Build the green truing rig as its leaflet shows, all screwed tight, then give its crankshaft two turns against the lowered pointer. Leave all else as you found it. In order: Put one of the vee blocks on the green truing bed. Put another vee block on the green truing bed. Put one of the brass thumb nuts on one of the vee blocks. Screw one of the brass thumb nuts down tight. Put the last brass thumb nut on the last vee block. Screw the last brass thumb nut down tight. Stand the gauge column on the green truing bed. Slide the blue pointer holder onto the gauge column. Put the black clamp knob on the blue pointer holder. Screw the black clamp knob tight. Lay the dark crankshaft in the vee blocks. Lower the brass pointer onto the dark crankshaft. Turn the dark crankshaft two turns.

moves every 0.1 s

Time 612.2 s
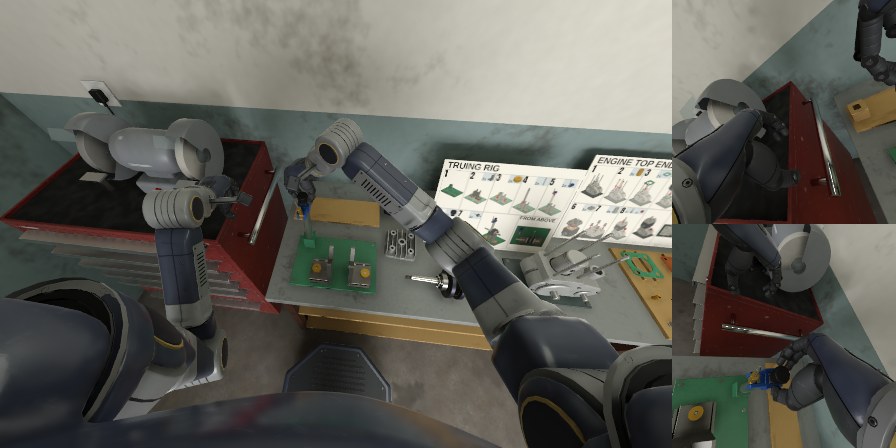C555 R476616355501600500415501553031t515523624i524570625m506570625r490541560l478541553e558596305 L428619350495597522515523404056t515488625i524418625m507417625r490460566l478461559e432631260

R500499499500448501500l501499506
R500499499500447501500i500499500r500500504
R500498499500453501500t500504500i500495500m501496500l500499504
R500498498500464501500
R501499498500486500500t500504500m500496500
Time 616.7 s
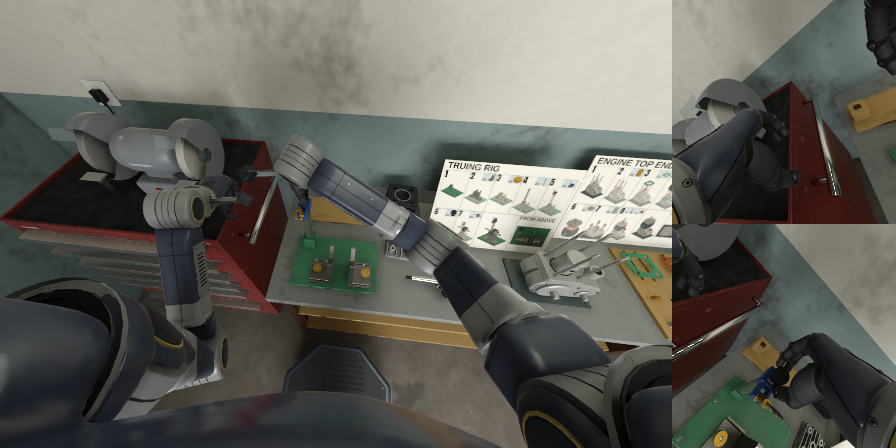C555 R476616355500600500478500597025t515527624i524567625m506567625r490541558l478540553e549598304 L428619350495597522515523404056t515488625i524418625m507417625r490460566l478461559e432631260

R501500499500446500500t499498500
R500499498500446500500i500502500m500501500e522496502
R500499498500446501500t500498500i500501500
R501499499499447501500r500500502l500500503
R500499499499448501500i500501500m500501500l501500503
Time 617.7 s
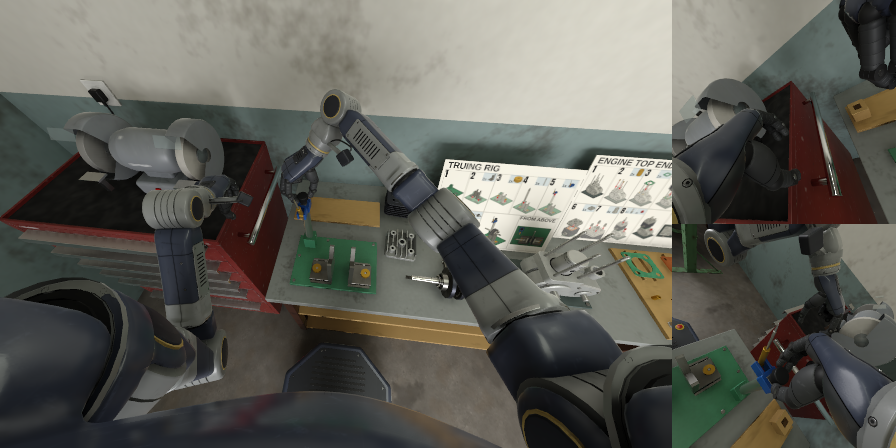C555 R476616355500600500406500467025t515526624i524566625m506566625r490540566l479539559e548584311 L428619350495597522515523404056t515488625i524418625m507417625r490460566l478461559e432631260

R503500499500532500500t502522493i498491497m500491496r500500497l500500498e525520493
R502500498501545500500t503527490i498487496m499488495l501500497
R501500498501550500500t504523492r500500497l501501497
R500500498500551500500m499488495r500500497l501501497e504526485
R500499499500553500500t503520494m500489496r500500497
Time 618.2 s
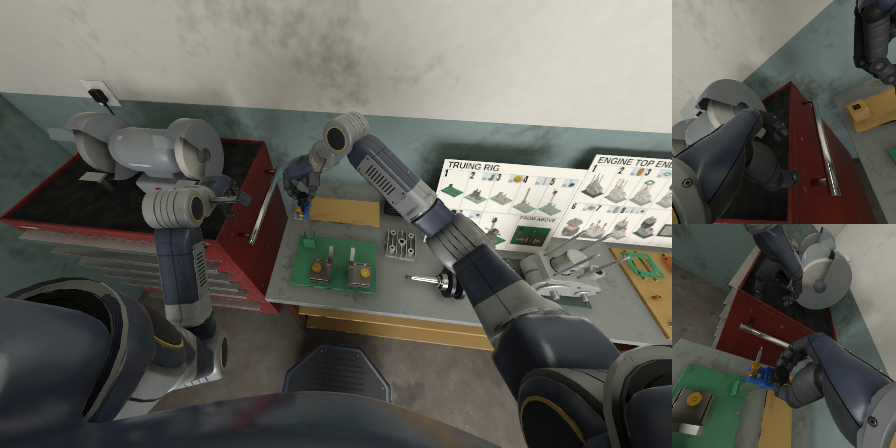C555 R476616355500600500411500545021t514530623i524566625m505565624r490540561l479540555e558597305 L428619350495597522515523404056t515488625i524418625m507417625r490460566l478461559e431631260

R500499499500554500500t503518494i499489497m500491496r500500497l500500498
R500500499500554500500t503516495i499491497m500492497r500501497l500500498
R500500499500555500500t503514496i499493498m500493498l500500498
R500499499500549500500t503512497m500494498r499501498l500501498e471488506
R500499499500538499500
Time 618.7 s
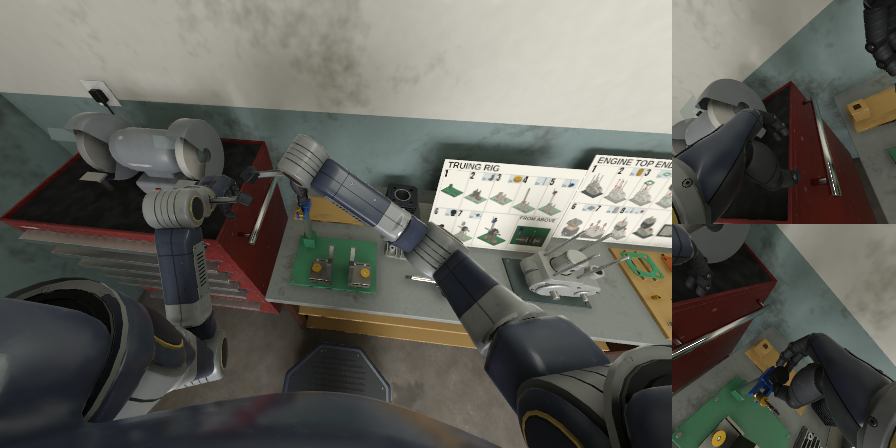C555 R476616355499600500489500599021t514529624i524565625m506565625r490541558l479540552e547598304 L428619350495597522515523404056t515488625i524418625m507417625r490460566l478461559e432631260

R501499499500524499500t502511497i499494499m500495498r500501499
R501499498500510499500l500501499
Rr500501499
R501499499500500500500r499501499
R501499499
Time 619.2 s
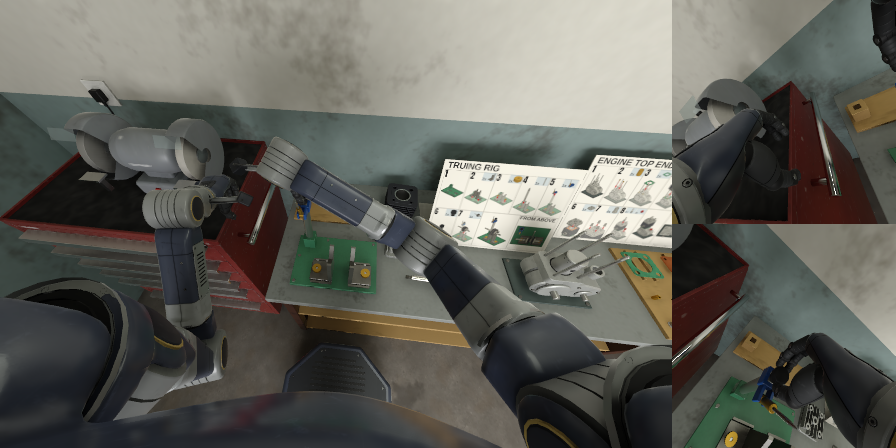C555 R476616355500600500510500599022t515528624i524565625m506565625r490542556l478542551e542596305 L428619350495597522515523404056t515488625i524418625m507417625r490460566l478461559e432631260

hold
Rt501506499i499497499m500498499
R501499499500498500500t500501500i500500501m500499500
R501500499500491500500t500499500i500502500m500501500
R501500499500482500500t500498500i500503500m500503500
R502500499500469500500t500497500m500504500
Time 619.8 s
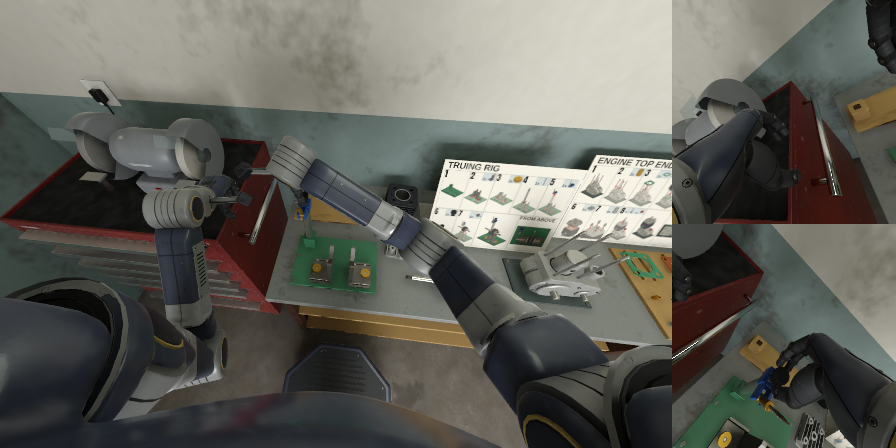C555 R476616355500600500490500599027t515526624i524568625m505567625r490542556l478542551e545597305 L428619350495597522515523404056t515488625i524418625m507417625r490460566l478461559e432631260

R502500498500456500500i500502500e532506498
R502500498500449500500m500501500
R501499499500447501500i500501500m500501500r501499504l500498504
R501499499499447501500t500499500i500501500l500499503
R501499499500448501500m501501500r500500505l501498506
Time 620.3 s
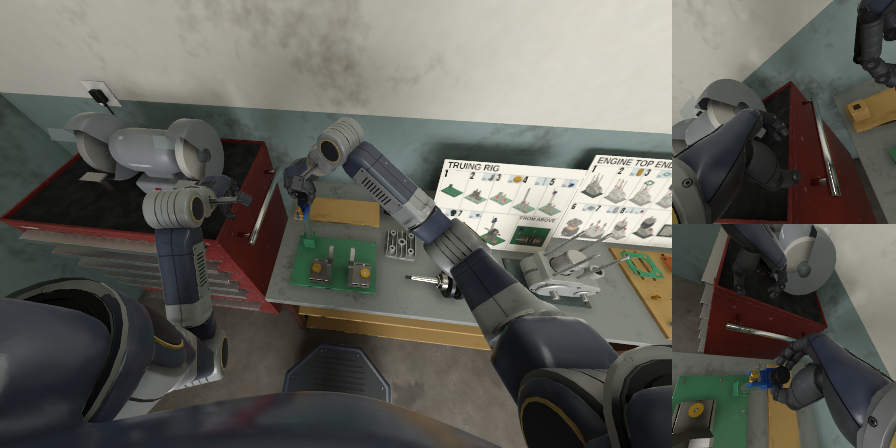C555 R476616355501600500412501548031t515524624i524570626m506570625r490541560l478540554e558598305 L428619350495597522515523404056t515488625i524418625m507417625r490460566l478461559e432631260

R500499500500448501500r500499505l500500503
R500499499500447501500r500499505l500500503
R500498499500451501500t501505500i500495500m500496500r500499504l500499503
R500498499500462501500l501499503
R501498498500481500500m500496500
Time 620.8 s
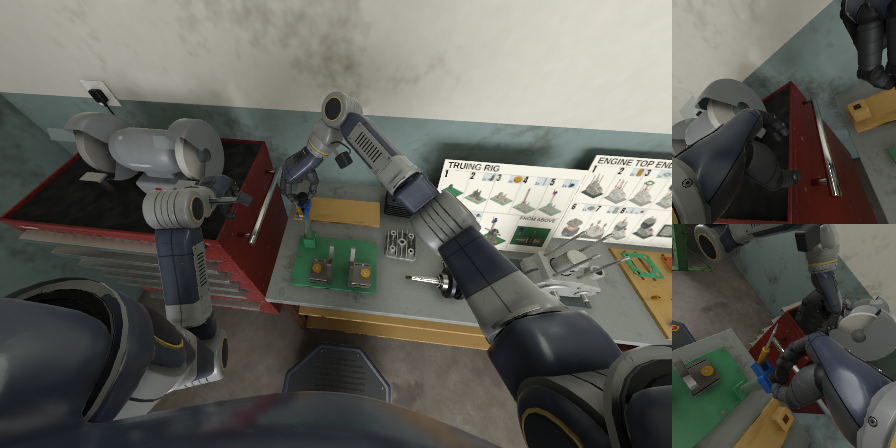C555 R476616355500600500405500467025t515527624i524566626m506567625r490540566l479539559e549585310 L428619350495597522515523404056t515488625i524418625m507417625r490460566l478461559e432631260

R501499498500505500500t500505499i499497499m500499499l501500500
R502500499500526500500t501514496i499494498m500495498r500500497l500500498e521517494
R503500499500541500500t501516495i499493498m500495498l501500497
R502499498501549500500t502516496i499492498m500493498r500500497
R500499498501552500500t503517495i498490497m499491497r500500497l501501497
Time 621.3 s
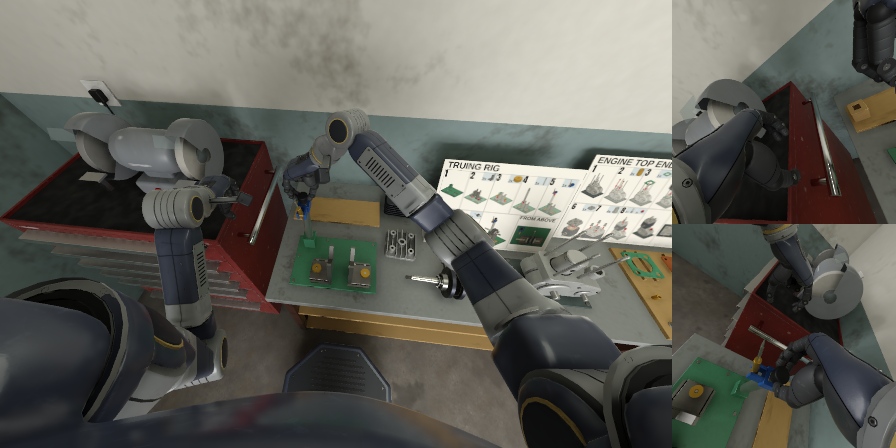C555 R476616355500600500405500530022t514529624i524566625m507566625r490540563l479539557e557594307 L428619350495597522515523404056t515488625i524418625m507417625r490460566l478461559e432631260

R500499499500552500500t503519494i498489497m499490497r500500497
R500499499500552500500t503517495i498490497m499491497r500500497l500500498
R500499499500552500500t503516496i499491498m500493498r500500497l500500498
R500499499500553500500t503515496i499492498l500500498
R501499499500552500500t503513496m500494498r500501498l500501498e469492504
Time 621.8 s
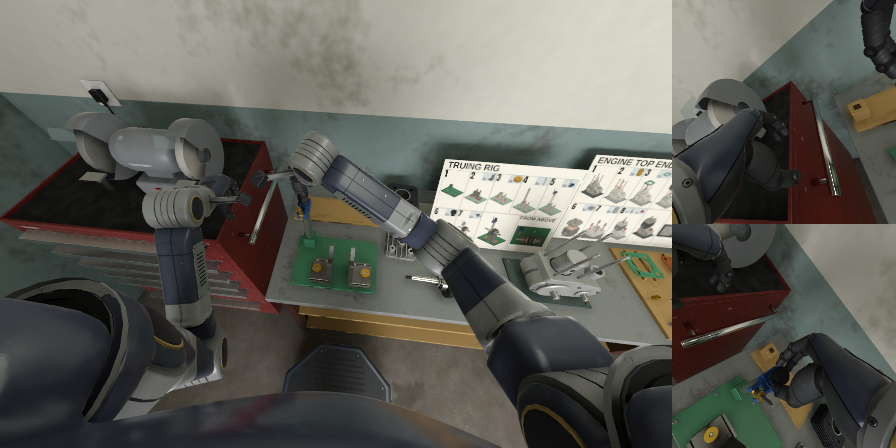C555 R476616355500600500473500596021t514529624i524565625m506566625r491540559l479540553e552598305 L428619350495597522515523404056t515488625i524418625m507417625r490460566l478461559e432631260

R501499499501542500500t503511497i499494498m500495498r500501498l500501498
R501499499501527499500t502507498i499496499m500497499l500500499
R501499499500503499500t500502500i500499500m500499500r500499501l500500501
R501499499499480500500t500499500i500501500m500501500
R502500499499462500500t499498500i500502500m500502500l500500501
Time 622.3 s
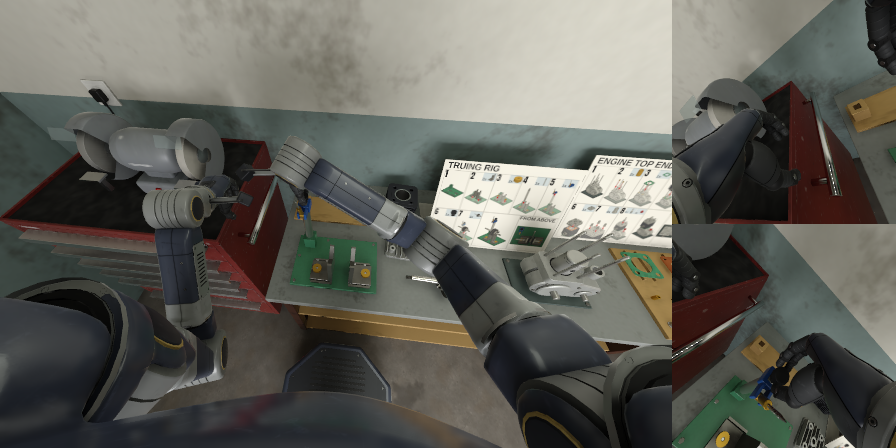C555 R476616355500600500483500599025t515527624i524566625m506567625r491540558l478540553e547597305 L428619350495597522515523404056t515488625i524418625m507417625r490460566l478461559e432631260

R502500499500451500500t499497500i500504500m500504500e533505498
R501500499500447500500
R501499499500447501500t500498500m500501500
R501499499500448501500m500501500r500500502l500500502
R501499499500448501500r499501505l500500503
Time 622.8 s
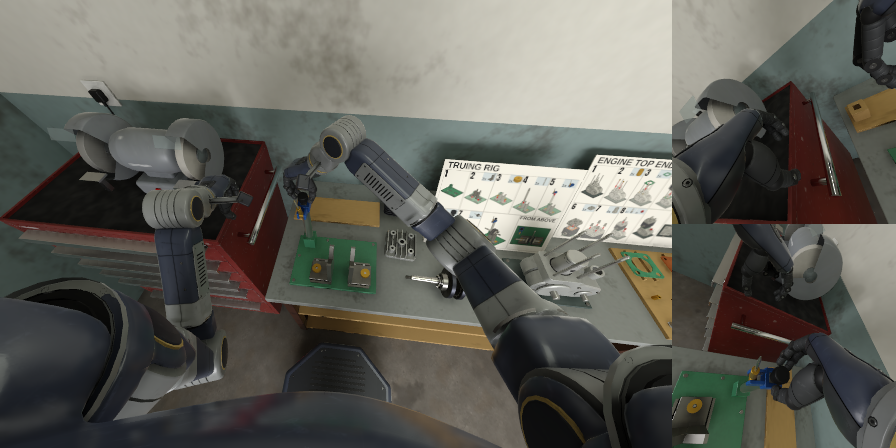C555 R476616355501600500409501540031t514524624i524570626m506570625r491540560l478540554e559596305 L428619350495597522515523404056t515488625i524418625m507417625r490460566l478461559e432631260

R500499499499448501500l500500503
R500499499499448501500t501503500i500497500m500498500r500500505l501499505
R500498498500456501500t501505500i500495500m500496500
R500498498500468501500m500496500
R501499498500490500500t500501500i499499500m501500500
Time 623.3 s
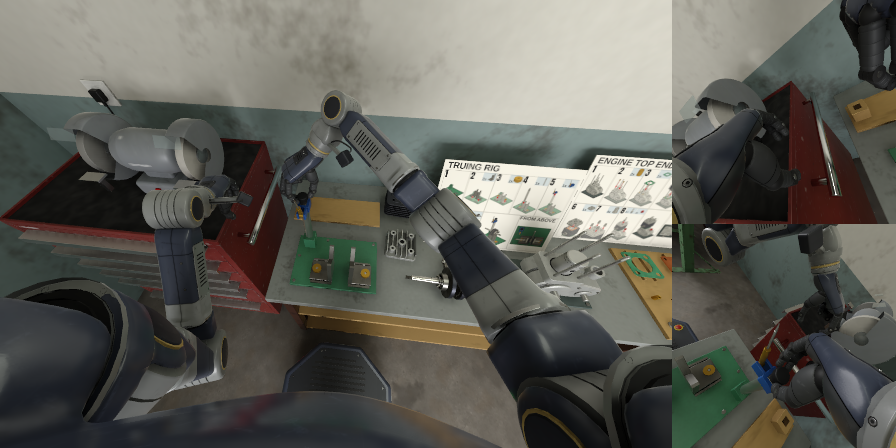C555 R476616354500600499406500465025t515527625i524566626m506567625r490540566l479539559e548584311 L428619350495597522515523404056t515488625i524418625m507417625r490460566l478461559e432631260

R501499498501514500500t500509498i499496499m500497499r500501499l500500499e513508498
R502500499501534500500t501518494i499492497m500493497r500500497l500500497
R502500499500546500500t502519494i499491497
R501499498500550500500t503518495i498490497m500491497r500500497l501500497e517527486
R500499499500551500500r500500497l501501498e504525486
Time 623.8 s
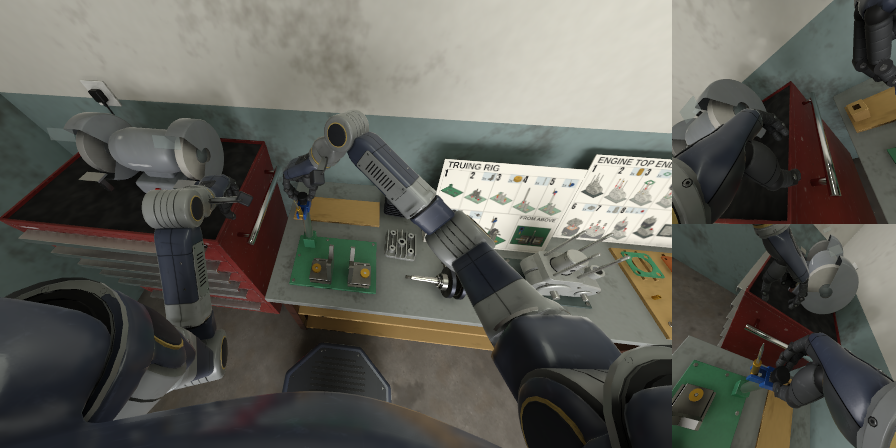C555 R476616354501600500407501537021t514529624i524565625m506567625r490540562l479539556e558594307 L428619350495597522515523404056t515488625i524418625m507417625r490460566l478461559e431631260

R500499499500553501500l501501498
R500499499501554500500t503516495r500500497l500500498
R500499499500555500500t503515496i499491498m499493498l500500498
R501499499500555500500t503514496i499492498m499494498r500501497l500500498
R501499499500547499500t503513497l500501498e471488506
